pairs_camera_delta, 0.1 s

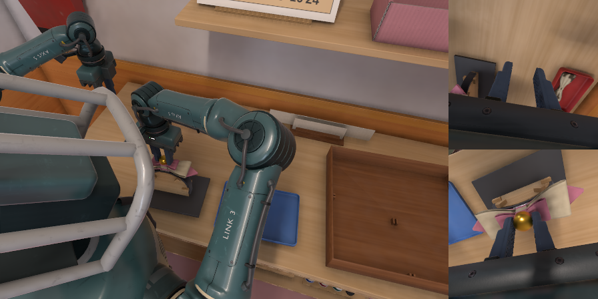R -165 24 768, -2 64 77, -93 -28 22, 26. L -346 -160 837, -1 63 77, 23 -75 62, 32. Base. Camera 783, 1 -63 -77

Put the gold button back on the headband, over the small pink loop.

R: position x=+1 y=+0 z=+1 rotation rx=-0.2 ry=+19.0 rz=+23.2 grip=-26 | L: position x=+0 y=+0 z=+0 | base forward=+0 left=+0 turn_left=+0.0
